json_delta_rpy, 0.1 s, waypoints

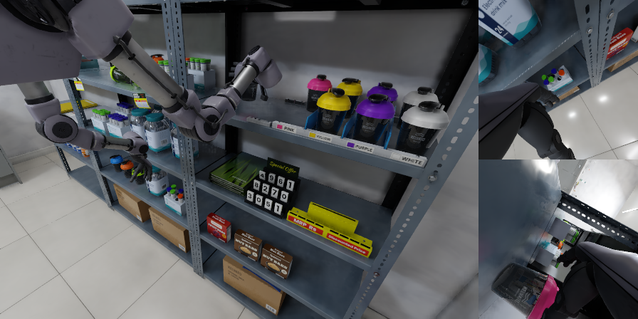R 692 -125 1361, 89 41 -18, -42 91 0, 96, tips 15 -12 123, 26 104 125, 5 106 126, -16 107 122, -40 102 103. L 330 263 858, -50 0 -87, -85 -18 49, 96, tips 15 12 123, 26 -105 124, 5 -106 125, -16 -106 122, -40 -102 103. Base. Camera -136 -672 1529, 71 49 -50, 58 -81 3

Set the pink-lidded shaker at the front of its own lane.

{"right": {"position": {"x": 10.1, "y": 4.6, "z": -4.3}, "thumb": {"thumb_x": 0.2, "thumb_y": -0.3, "thumb_z": 0.0}, "index": {"index_x": -0.3, "index_y": 1.2, "index_z": -0.1}, "middle": {"middle_x": 0.0, "middle_y": -0.3, "middle_z": 0.0}, "ring": {"ring_x": -0.4, "ring_y": -0.4, "ring_z": 0.0}, "little": {"little_x": 0.2, "little_y": 0.1, "little_z": 0.2}}, "left": {"rotation": {"roll": -0.2, "pitch": -0.4, "yaw": 0.0}}, "base": {"forward": -0.5, "left": 0.1, "turn_left": 0.0}}
